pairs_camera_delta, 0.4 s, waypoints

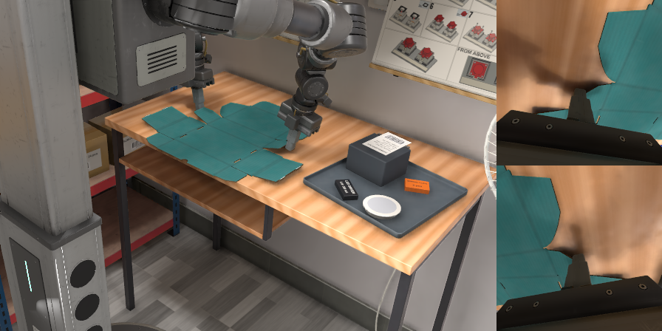R 118 -56 1605, -21 76 61, 74 53 -41, 0. L -149 -180 1786, 11 92 39, 77 17 -62, 0. Base. Camera 1584, 5 -86 -51

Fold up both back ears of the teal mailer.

R: position x=-29 y=-37 z=+1 rotation rx=+7.5 ry=-4.1 rz=+7.7 | L: position x=+31 y=-14 z=-32 rotation rx=-7.6 ry=+4.6 rz=-8.4
